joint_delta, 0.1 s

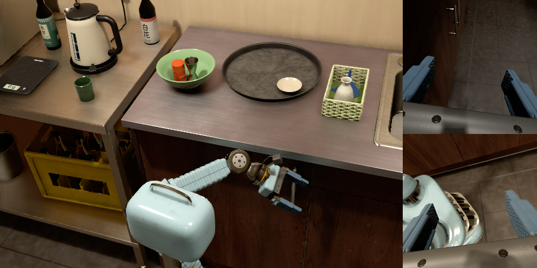R joints 13 -26 -14 112 26 90 93, 286 -291 786, 28 71 -64, 87 -47 -14, 94. L joints 20 -34 8 115 33 52 116, 384 251 875, 78 -40 -48, -50 -86 -11, 94. Torso joints 177. Camera -8 -706 2053, 9 74 -66, 98 -18 -7

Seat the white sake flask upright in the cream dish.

R501501498505500496495500 L499498496507502497494500 T525
